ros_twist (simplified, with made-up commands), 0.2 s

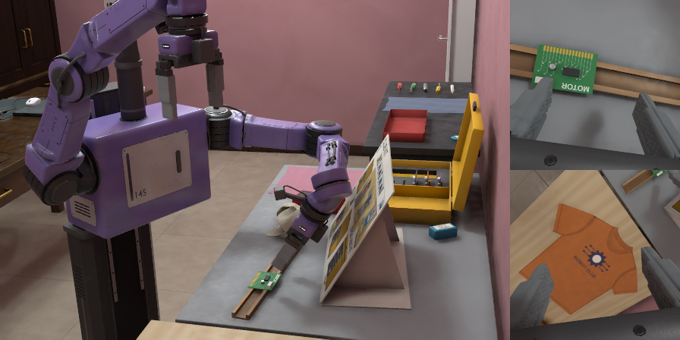R 512 -201 488, 0 0 -100, 0 100 0, 94. L 435 106 68, -49 -20 -85, -40 92 1, 86. Base. Camera 1387 -945 756, -67 67 -32, 72 69 -4

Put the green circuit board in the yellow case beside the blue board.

right_twist: {linear: {x: 0.001, y: -0.002, z: 0.000}, angular: {x: 0.00, y: 0.00, z: 0.00}}
right_gripper: {position: 0.094}
left_twist: {linear: {x: 0.026, y: -0.098, z: -0.013}, angular: {x: -0.07, y: 0.20, z: -0.02}}
left_gripper: {position: 0.086}
cmd_vel: {linear: {x: 0.000, y: 0.000}, angular: {z: 0.00}}
